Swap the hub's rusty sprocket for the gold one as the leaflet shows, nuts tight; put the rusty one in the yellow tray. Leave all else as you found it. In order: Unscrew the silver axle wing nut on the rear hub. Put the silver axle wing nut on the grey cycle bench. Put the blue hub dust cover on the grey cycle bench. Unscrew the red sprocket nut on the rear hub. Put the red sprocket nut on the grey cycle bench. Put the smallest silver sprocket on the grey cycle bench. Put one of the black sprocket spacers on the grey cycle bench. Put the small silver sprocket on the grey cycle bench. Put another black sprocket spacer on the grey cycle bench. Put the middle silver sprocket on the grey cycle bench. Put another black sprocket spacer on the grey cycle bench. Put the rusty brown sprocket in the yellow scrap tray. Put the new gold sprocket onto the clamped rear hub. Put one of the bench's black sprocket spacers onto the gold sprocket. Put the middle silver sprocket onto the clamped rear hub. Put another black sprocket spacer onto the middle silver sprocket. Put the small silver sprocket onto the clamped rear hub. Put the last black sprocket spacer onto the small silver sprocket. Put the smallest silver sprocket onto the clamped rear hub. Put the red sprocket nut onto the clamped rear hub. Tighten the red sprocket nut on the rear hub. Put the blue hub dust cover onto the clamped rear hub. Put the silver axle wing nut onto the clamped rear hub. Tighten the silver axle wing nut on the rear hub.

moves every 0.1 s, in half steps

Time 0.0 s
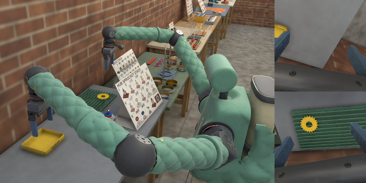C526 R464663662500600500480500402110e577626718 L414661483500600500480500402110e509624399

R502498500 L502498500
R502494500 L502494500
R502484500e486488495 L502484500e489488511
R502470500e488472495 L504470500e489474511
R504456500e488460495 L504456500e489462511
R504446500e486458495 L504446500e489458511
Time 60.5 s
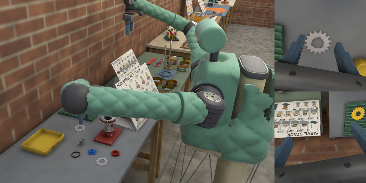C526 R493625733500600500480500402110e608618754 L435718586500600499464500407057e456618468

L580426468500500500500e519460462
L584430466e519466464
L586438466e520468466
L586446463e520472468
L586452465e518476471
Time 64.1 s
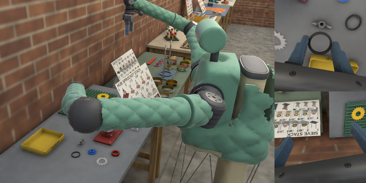C526 R493625733500600500480500402110e608618754 L432709551501600500464500407044e469616436

L429570457e488546503
L433570461e486546507
L443572466e487542509
L458566473e487538511
L475554484e485534517
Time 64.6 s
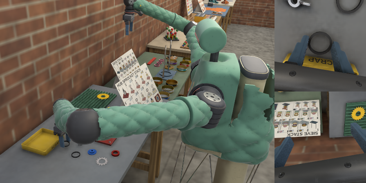C526 R493625733500600500480500402110e608618754 L417728543501600499464500407044e468626435

L489534493e489524513
L498518496500500502511e491514513
L502506498
hold
hold
hold
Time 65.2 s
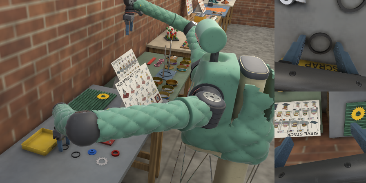C526 R493625733500600500480500402110e608618754 L416732542500600499464499407055e467629436

hold
L502488498
L504474502
L513454513
L524440528502500500534
L539432545e490472527
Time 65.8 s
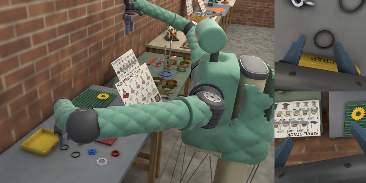C526 R493625733500600500480500402110e608618754 L419724545500600500464500407056e467626436

L554432556e487464537
L563434561e485462543
L571440559
L580442554
L584446548
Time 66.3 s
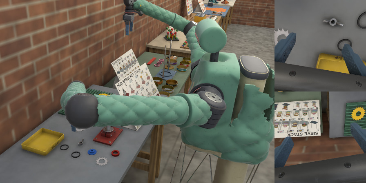C526 R493625733500600500480500402110e608618754 L435708561500600500464500407089e466616443

L587450544e491472535
L593456539e491472539
L599460533e494470533
L600468525
L591480515
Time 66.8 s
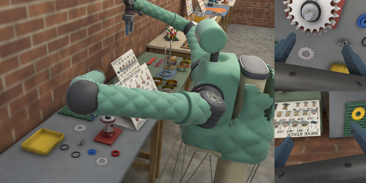C526 R493625733500600500480500402110e608618754 L460697571499600500464500407089e465607449

L575498506500500498500
L550518500
L528532498e487514519
L510530497
L504518500
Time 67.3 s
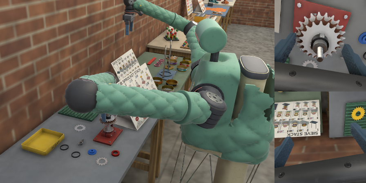C526 R493625733500600500480500402110e608618754 L471702572500600500464500407089e464608452

L502508498
hold
hold
L502496498500500500478
hold
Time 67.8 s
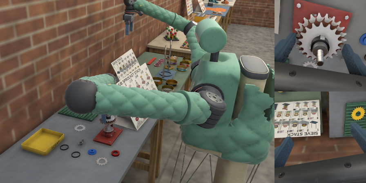C526 R493625733500600500480500402110e608618754 L471703572500600500464500407089e463609452

hold
hold
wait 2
L502490498
L502478498
L502464498
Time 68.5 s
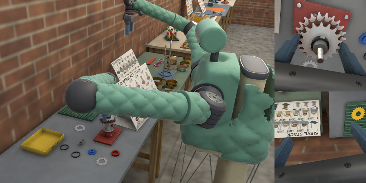C526 R493625733500600500480500402110e608618754 L471701572500600500464500407076e464608452

L502454498
L502438498
L502430494e514468495
L495438482
L487456465
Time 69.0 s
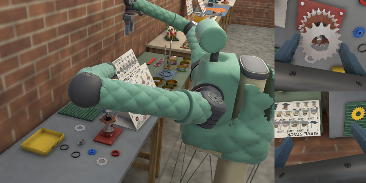C526 R493625733500600500480500402110e608618754 L470687571500600500464500407076e468601448

L477484440
L468506420
L465526408e531534426
L465534406e533534427
L465540408e533540431
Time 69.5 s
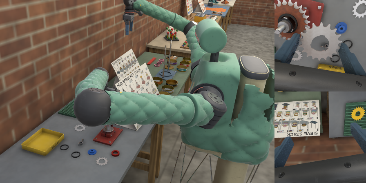C526 R493625733500600500480500402110e608618754 L462689552501600500464500407076e477607429

L465548408e533546435
L465552412e534544439
L465554412e534544443
L465558412e534544447
L468560416e533540453
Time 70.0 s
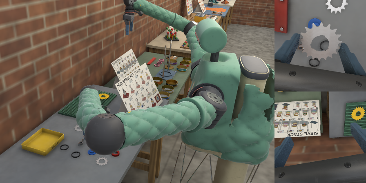C526 R493625733500600500480500402110e608618754 L453704529501600500464500407076e488618411

L468566418
L470566422
L473570430
L475574438e513534483
L485568455e502526496
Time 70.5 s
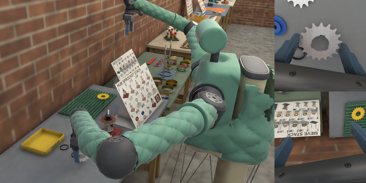C526 R493625733500600500480500402110e608618754 L445721511501600500464500407076e496629401

L492556473e494520502
L497538488
L500520496500500502511
L502508500
hold
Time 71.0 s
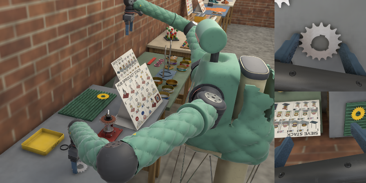C526 R493625733500600500480500402110e608618754 L444732506500600500464500407086e496632400

hold
hold
hold
L502488498
L502474500
L507452514
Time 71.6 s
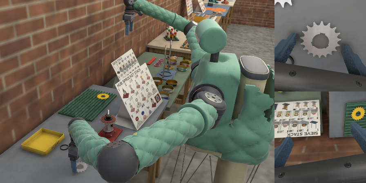C526 R493625733500600500480500402110e608618754 L444729507500600500464500407087e496632400

L514434527500500500470
L521424545e476466528
L526418558e469458536
L531416568e463458543
L531420570e463462543
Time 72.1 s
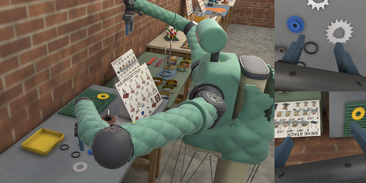C526 R493625733500600500480500402110e608618754 L449711519500600499464499407057e492623405

L532422574e460454551
L534426576
L536430578
L538434579e457454567
L538440585e454454578
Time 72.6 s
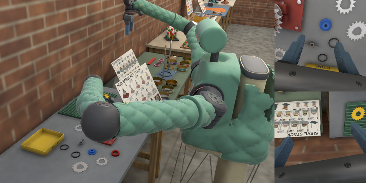C526 R493625733500600500480500402110e608618754 L458691542500600499464499407057e483611419

L539444589e454456582
L541456593e451462590
L541470591e453466594
L536498582e453486590
L531524570e456500580
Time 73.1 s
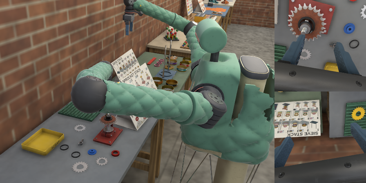C526 R493625733500600500480500402110e608618754 L467684564500600499464499407057e472601441

L524554548e459520567
L516574531e462534553
L509574515e469540538
L504560506e478536524
L504540498e485528517
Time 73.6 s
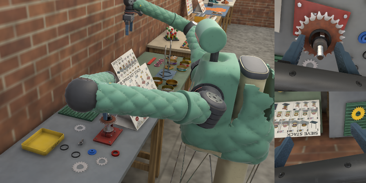C526 R493625733500600500480500402110e608618754 L471702572500600499464499407057e464607452

L504522498e491516509
hold
L502502498
L500498498500500500478
hold
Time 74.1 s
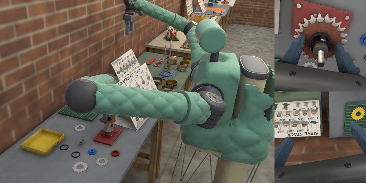C526 R493625733500600500480500402110e608618754 L471704572500600500464500407053e463608453

hold
hold
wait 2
L502488498
L502476498
L502464498
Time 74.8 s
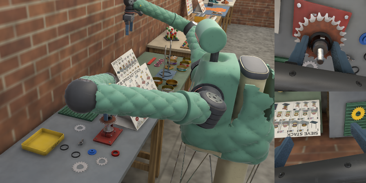C526 R493625733500600500480500402110e608618754 L471702572500600499464500407044e464608452

L502456498
L502442498
L500434496e510474497
L491444489e511476491
L480462477
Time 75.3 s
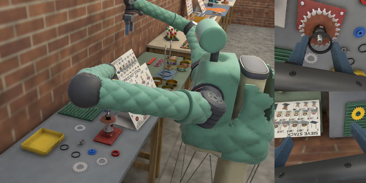C526 R493625733500600500480500402110e608618754 L470688571500600500464500407044e467601449

L461488461
L442508446
L429528435
L427538431e513536455
L427544431e511536463
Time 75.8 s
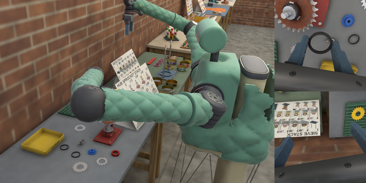C526 R493625733500600500480500402110e608618754 L455692558501600500464500407044e472607436

L427546431e511538463
L427548433e508540469
L429552435e506538473
L429556435e504540478
L429558435e503540482
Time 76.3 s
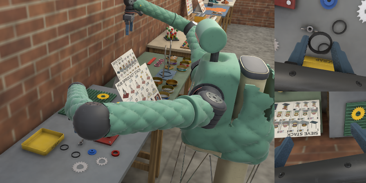C526 R493625733500600500480500402110e608618754 L435705541501600500464500407044e476617426

L431560437e501540484
L433562437e497536492
L437566441e496540494
L442568446e492538501
L457564459e490534505
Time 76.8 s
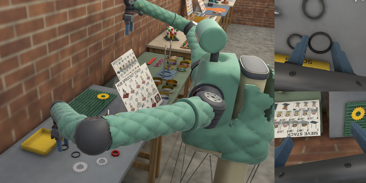C526 R493625733500600500480500402110e608618754 L418723526501600500464500407044e477626422

L474554472e489530509
L487538487e487524513
L498520496500500502511e489510513
Le491508511
hold
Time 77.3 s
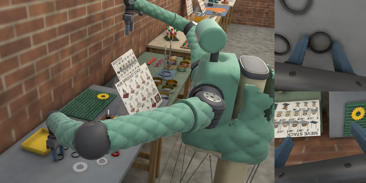C526 R493625733500600500480500402110e608618754 L414732522500600500464500407044e476630422

L502498498
hold
hold
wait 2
L502486498
L502474502
